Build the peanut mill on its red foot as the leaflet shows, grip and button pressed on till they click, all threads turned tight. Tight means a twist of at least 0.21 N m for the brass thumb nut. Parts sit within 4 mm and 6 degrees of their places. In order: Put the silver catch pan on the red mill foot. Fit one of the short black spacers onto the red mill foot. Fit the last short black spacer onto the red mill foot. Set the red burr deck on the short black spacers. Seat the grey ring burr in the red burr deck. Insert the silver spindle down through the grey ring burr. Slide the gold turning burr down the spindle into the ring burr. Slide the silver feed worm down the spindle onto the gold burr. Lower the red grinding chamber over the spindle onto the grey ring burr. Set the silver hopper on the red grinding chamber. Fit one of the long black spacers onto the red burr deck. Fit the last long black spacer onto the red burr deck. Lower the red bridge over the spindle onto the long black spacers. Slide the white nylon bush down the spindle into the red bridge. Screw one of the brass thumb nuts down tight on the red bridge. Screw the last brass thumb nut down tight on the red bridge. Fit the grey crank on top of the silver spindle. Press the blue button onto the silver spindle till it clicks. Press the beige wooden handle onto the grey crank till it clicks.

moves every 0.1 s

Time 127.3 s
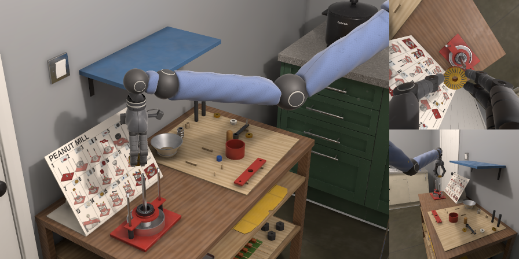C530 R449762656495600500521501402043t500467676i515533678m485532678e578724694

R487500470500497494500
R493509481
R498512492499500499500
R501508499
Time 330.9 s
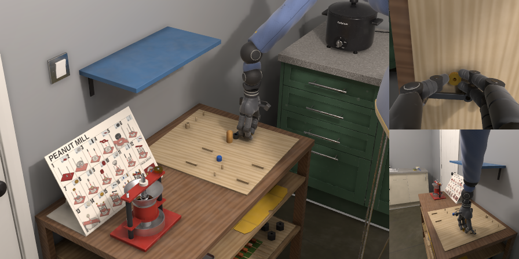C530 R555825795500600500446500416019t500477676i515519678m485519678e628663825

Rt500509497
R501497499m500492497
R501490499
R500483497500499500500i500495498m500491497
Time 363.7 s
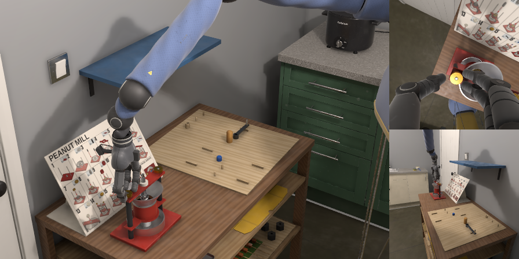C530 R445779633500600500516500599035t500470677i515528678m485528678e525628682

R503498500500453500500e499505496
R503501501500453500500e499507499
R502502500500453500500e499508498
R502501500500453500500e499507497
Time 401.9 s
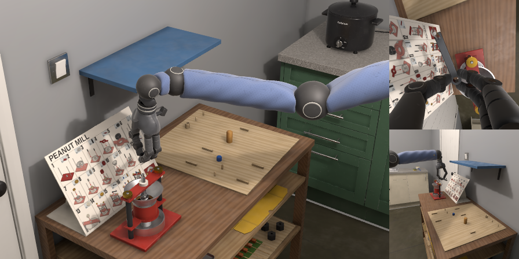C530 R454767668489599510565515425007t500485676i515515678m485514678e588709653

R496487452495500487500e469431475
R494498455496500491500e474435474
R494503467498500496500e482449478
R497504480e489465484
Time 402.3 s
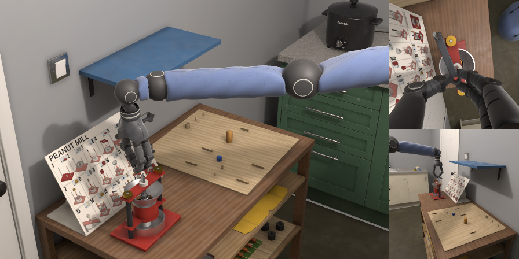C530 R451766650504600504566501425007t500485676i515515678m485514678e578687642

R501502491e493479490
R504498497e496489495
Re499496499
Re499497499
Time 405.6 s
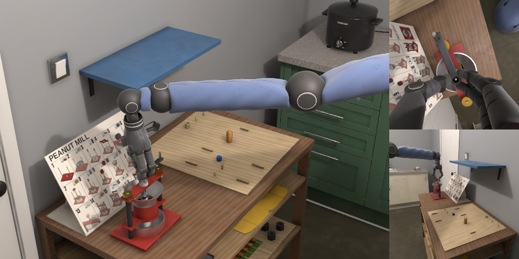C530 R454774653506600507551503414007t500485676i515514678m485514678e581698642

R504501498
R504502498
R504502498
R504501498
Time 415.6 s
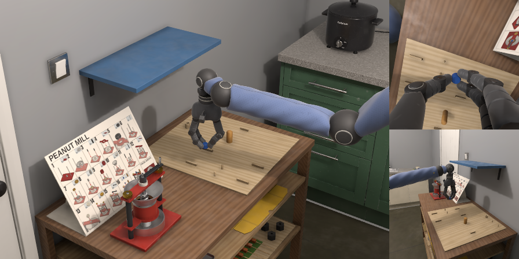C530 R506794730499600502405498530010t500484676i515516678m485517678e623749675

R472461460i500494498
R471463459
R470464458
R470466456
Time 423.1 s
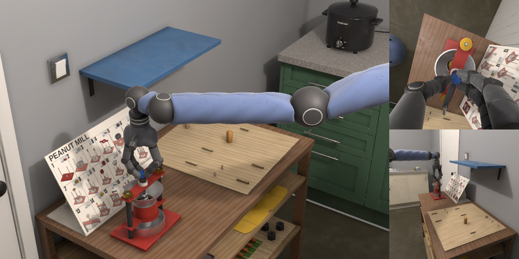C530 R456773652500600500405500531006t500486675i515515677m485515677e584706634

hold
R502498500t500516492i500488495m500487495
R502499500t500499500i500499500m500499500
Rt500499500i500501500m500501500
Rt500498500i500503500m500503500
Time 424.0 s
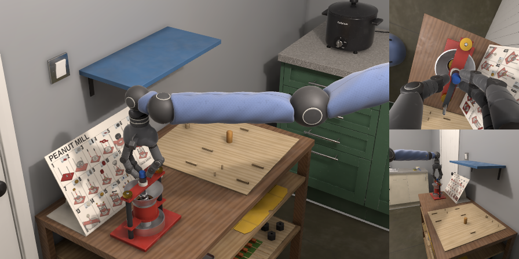C530 R456772652500600500405500531022t500477676i515522677m485523677e583706634

R502475500t500497501i500503501m500502501
R502480499t500499501i500500501
R502488499
hold
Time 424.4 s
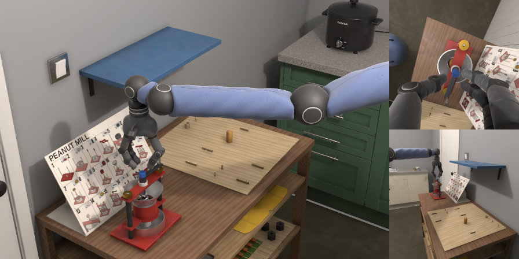C530 R456764652500600500405500531029t500474677i515526678m485525678e583705635

hold
hold
hold
R503497500
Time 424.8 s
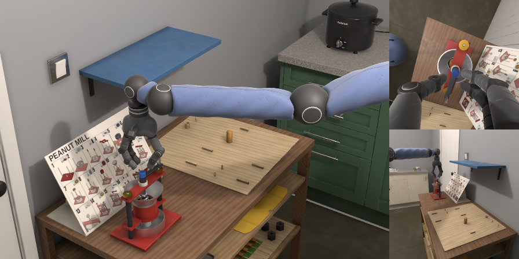C530 R456764652500600500405500531029t500474677i515525678m485525678e583705635

R504497500
hold
hold
hold
R506493507501504500500t500495500i500505500m500505500
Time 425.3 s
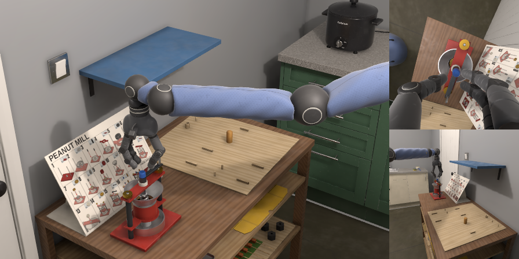C530 R456764652500600500405500531028t500474677i515525678m485525678e583706635

R512489517501509500500
R520493532500513500500t500495500
R527501543500516500500
R531508551500518501500
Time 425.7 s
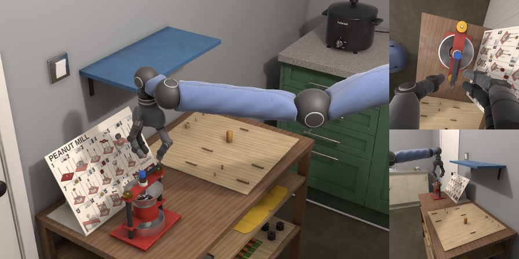C530 R464762665500600501412499547038t500468677i515530678m485529678e588714645

R533511553501518501500
R533513553501517501500
R534515552501517502500
R534517552501517502500e520517528
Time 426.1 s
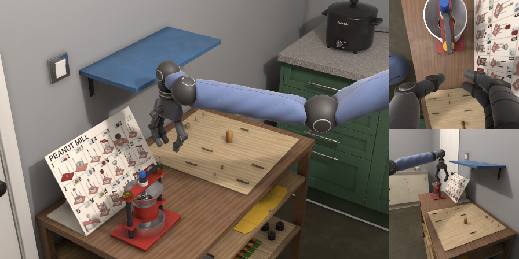C530 R477769689496600502428496569039t500468677i515530678m485530678e599728660

R534517552501516502500
R533517551501516502500
R534518551501516502500
R533518551502516502500
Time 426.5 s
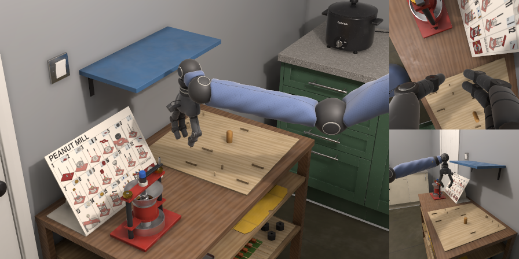C530 R491777713493600504447493585039t500468677i515530678m485530678e610737673

R533520551501516501500
R533520550501516501500
R533519549501516501500
R533519550500516500500e506499511
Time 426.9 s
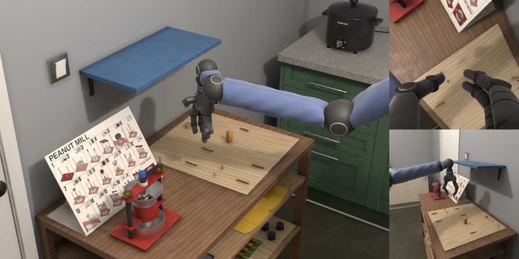C530 R505787736492599506470492595039t500468677i515530678m485530678e619742680

R532520550500517500500e501495509
R532520550500517500500e498493509
R532520550499517499500
R531519550498517498500
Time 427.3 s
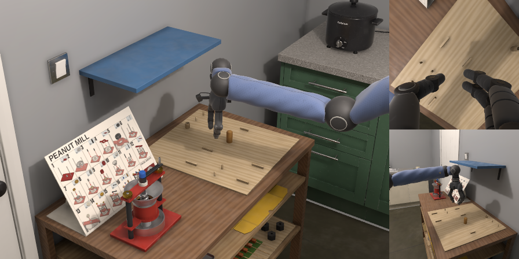C530 R518796760493600506495494600039t500468677i515530678m485530678e621741686

R530520549498517497500
R528518547498517497500
R525516542497517497500
R517512530498514497500
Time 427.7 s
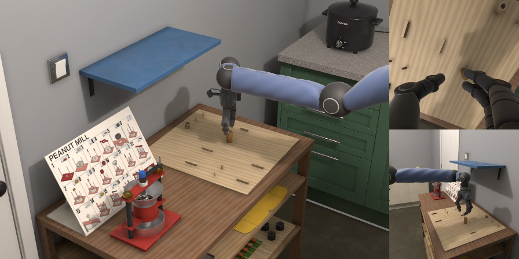C530 R530806782499600501522499598039t500468677i515530678m485530678e617730694

R510508517499510498500
R505503506
R502498500501501500500
hold
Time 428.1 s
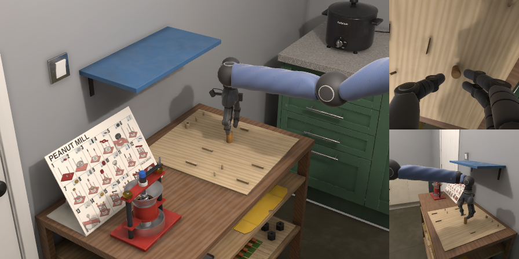C530 R533809787500600499530500595039t500468677i515530678m485530678e614724697

hold
R502509500
R501519502
R501520500
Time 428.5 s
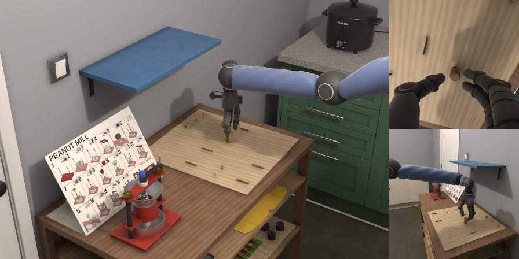C530 R533814788501600500530500595039t500468677i515530678m485530678e614722698

R502516498
R502508497
hold
hold
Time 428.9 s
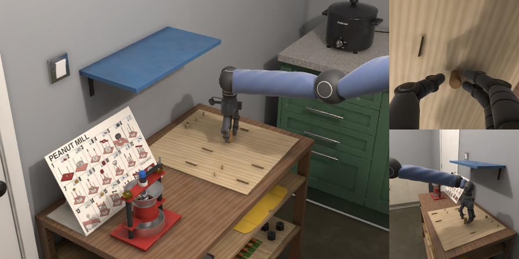C530 R532819787500600500530500595039t500468677i515530678m485530678e613722698

hold
R503498499t500505500i500495500m500495500
Rm500494500
Rt500505500i500495500m500494500
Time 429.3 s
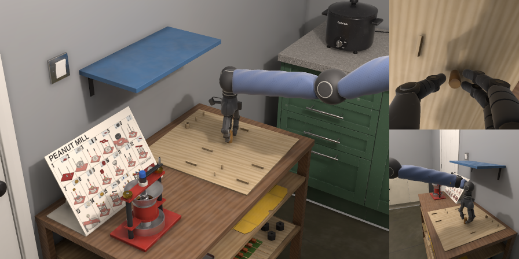C530 R532819788500600500530500595033t500471677i515527678m485526678e613722698

R503497498t500505500i500494500m500494500
Rt500505500i500495500m500494500
Rt500505500i500494500m500494500
Rt500505500i500494500m500494500
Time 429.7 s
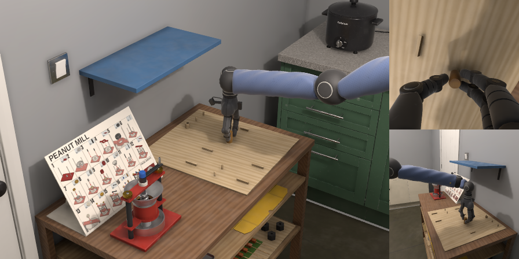C530 R532819788500600500530500595022t500476677i515522678m485521678e614723698

Rt500505500i500494500m500494500
Rt500501500i500494500m500499500
Rt500504499i500498499m500496499
Rt500509496i500494497m500492496
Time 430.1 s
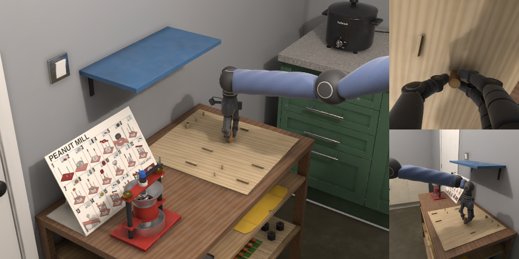C530 R532819788500600500530500595016t500478677i515517679m485518679e614722698

Rt500514494i500492496m500489495
Rt500511495i500493497m500491496
hold
R502496498
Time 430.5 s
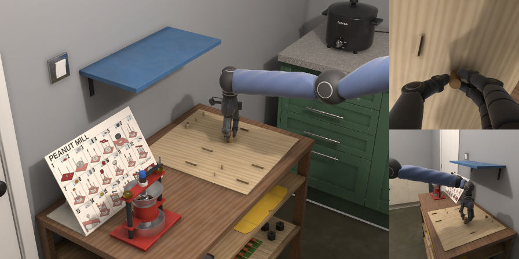C530 R532819788500600500530500595014t500480676i515516678m485517678e614722698

R502489498t500511496i500493497m500490496
R501482497500499500500
R497481491500494500500
R492482483501487500500i500492497
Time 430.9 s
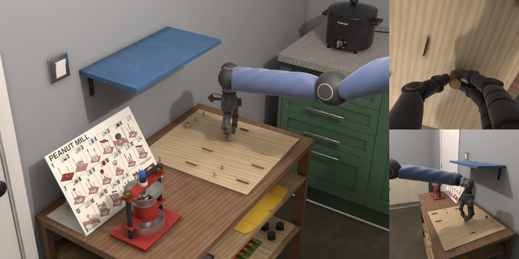C530 R532815787500600500529500596014t500480676i515516677m485517678e614724696

R485480473502479501500t500512495m500489496
R479475465502473503500t500514495i500491497m500488496
R476473458504470504500
R475472455505469504500
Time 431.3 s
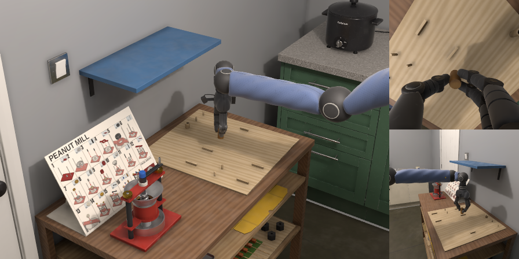C530 R522805771496600504489496599013t500481676i515516678m485517678e618736687

R474472453506468504500m500487495
R474472454507469505500
R474473454507470505500
R473472453507470504500
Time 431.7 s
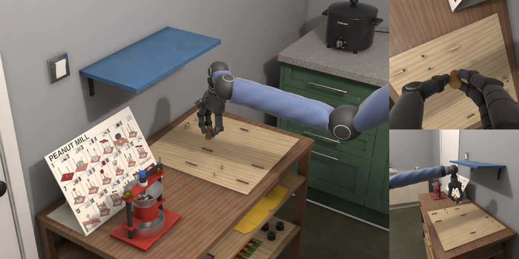C530 R511795753488599510450485585013t500481676i515517678m485517678e623748678

R473472453507470504500
R473474453506471503500
R473474453506472501500
R471473453505472500500
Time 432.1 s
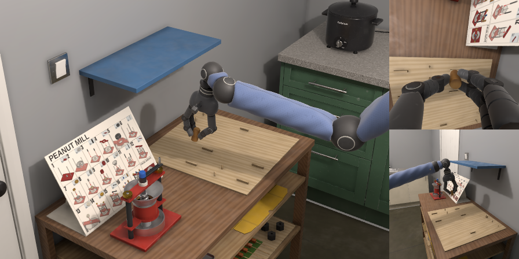C530 R497783729478597513416475548013t500481676i515517678m485517678e623752671

R472474453504472499500
R472474453503472498500
R471474452502473496500
R471473452500473495500
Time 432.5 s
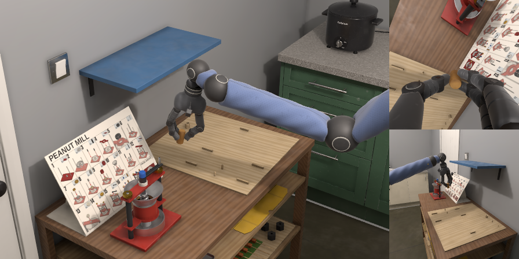C530 R484772708478597509403478508013t500481676i515517678m485517678e616747664

R471474452499473493500
R471475454498473492500
R473478458497475492500
R477482464497479492500
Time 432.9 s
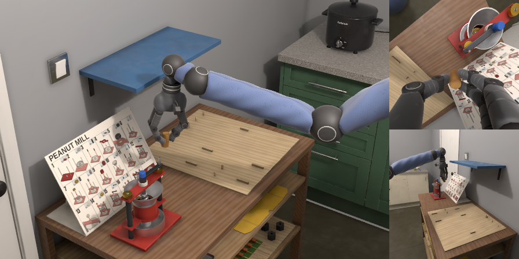C530 R472763688489599500406490469013t500481676i515517678m485517678e601732655

R484488474497485494500
R490493483497492497500
R496497491498497499500
hold
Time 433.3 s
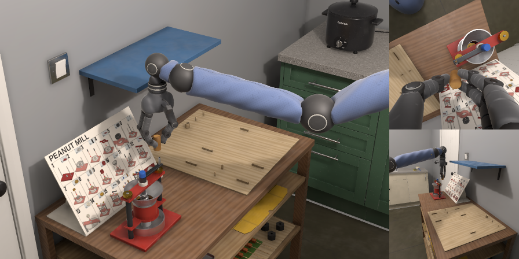C530 R466760680496600496411495455013t500481676i515517678m485517678e593722652

hold
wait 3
R501498499
hold
R501498499
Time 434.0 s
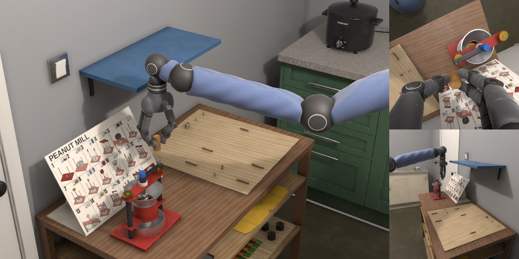C530 R466760680496600495411494455013t500481676i515517678m485517678e593722651

hold
hold
R504501492
R507504485501500501500
R508505483501500502500
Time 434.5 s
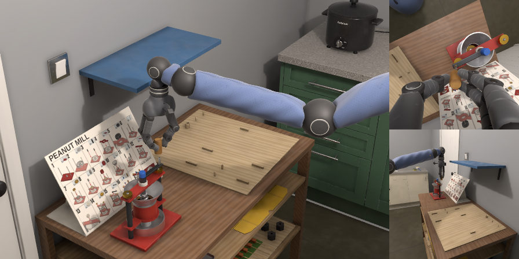C530 R468762676495600496411494455013t500481676i515517678m485517678e595725650

R507503486
R504501492
R501499497
hold
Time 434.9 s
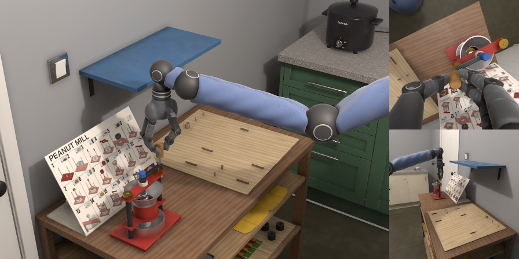C530 R469763674494600496411493455013t500481676i515517678m485517678e597729648

hold
hold
hold
R502497498
hold
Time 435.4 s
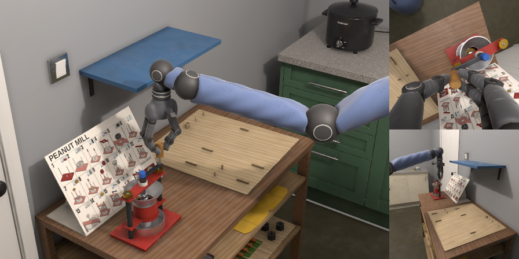C530 R469763673494600496411493455013t500481676i515517678m485517678e597729648

hold
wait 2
R501500498
R501501498
R501501499
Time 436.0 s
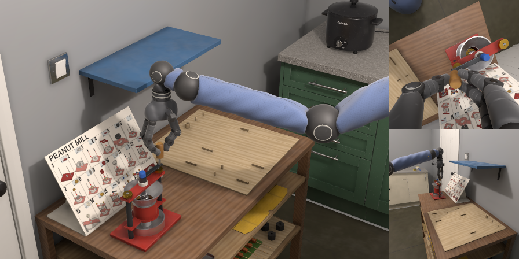C530 R469763673494600496411493455013t500481676i515517678m485517678e597729648

R501501499
R501501499
R502502498
R502502498
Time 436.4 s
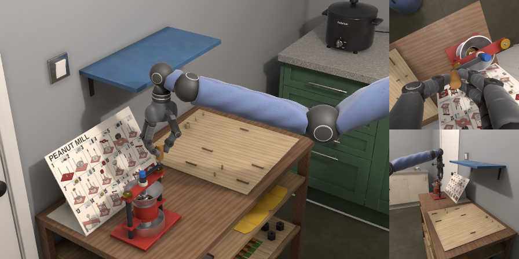C530 R469765673494600496411493455013t500481676i515517678m485517678e597729648

R501502498
R501502499
R501503499
R501504499
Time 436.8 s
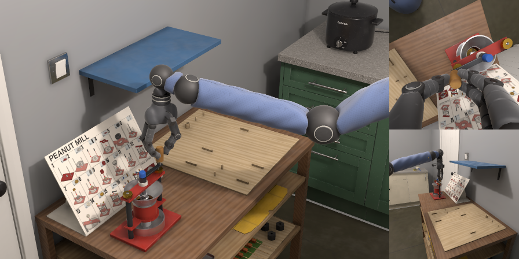C530 R469767673494600496411493455013t500481676i515517678m485517678e598730648

R501504498
R501503498
R501503499
R501502499
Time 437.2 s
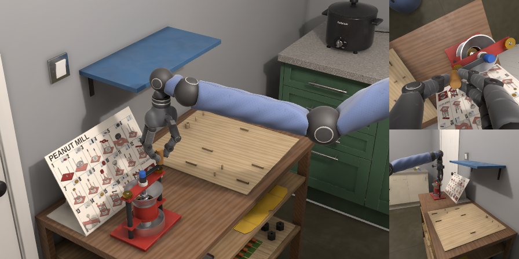C530 R469769673494600496411493455013t500481676i515517678m485517678e598730647

R502501498
R502501498
R501502499
R501498499
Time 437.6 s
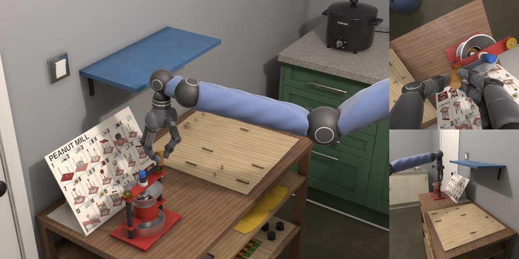C530 R469770673494600496411493455013t500481676i515516678m485517678e598730647

hold
hold
hold
hold
hold
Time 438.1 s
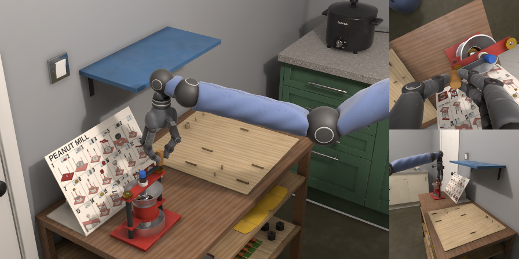C530 R469770673494600496411493455013t500481676i515516678m485517678e598730647

Rt500516493i500488495m500484493
R501499499t500527487i500480491m500476489
Rt500532483i500476489m500472486
Rm500472486
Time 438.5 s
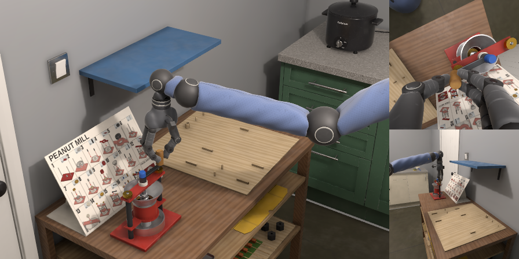C530 R469770673494600496411493455012t500482676i515516677m485517678e598730647

Rm500471486
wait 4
R501499499
hold
hold
R502501499
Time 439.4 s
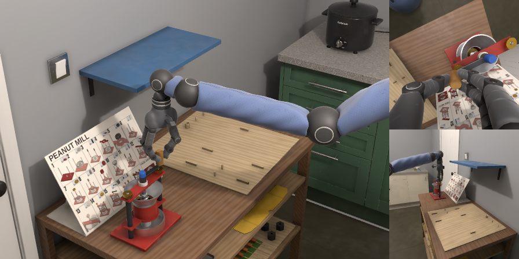C530 R469770673494600496411493455011t500482675i515516677m485517678e598730647

R502503499
R501505499
R501507499
R501508499
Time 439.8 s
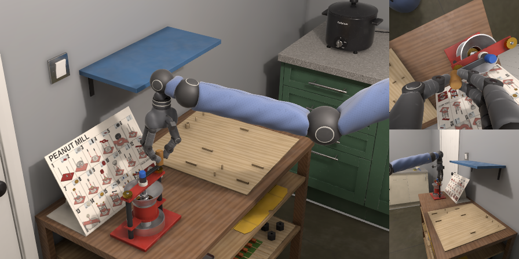C530 R469770673494600496411492455011t500482675i515515677m485517678e598730647

R502510499
R502512498
R501513498i500476489m500473488
R501513498
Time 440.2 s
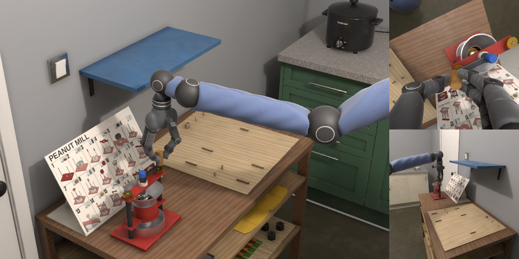C530 R469771673493600496411492455011t500482675i515515677m485517678e598730647

hold
hold
R503507497
R504503497
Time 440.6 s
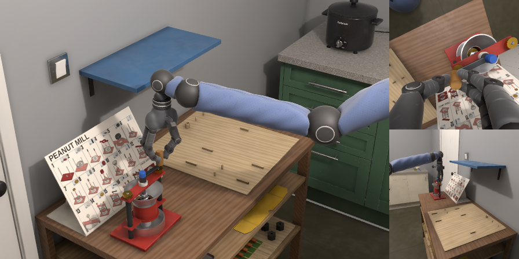C530 R469771673494600496411492455011t500482675i515515677m485517678e598730647

R504500497
R503498497
R503496497
R503494498
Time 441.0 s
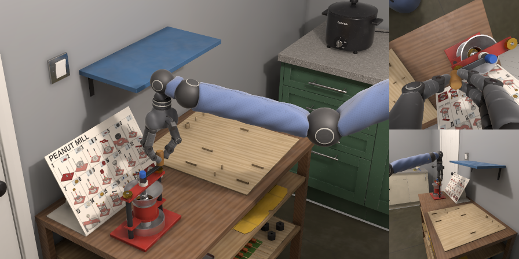C530 R469770672494600496411493455011t500482675i515515677m485517678e598731647

R502493498
hold
hold
hold
R502501499t500516493i500487495m500485495
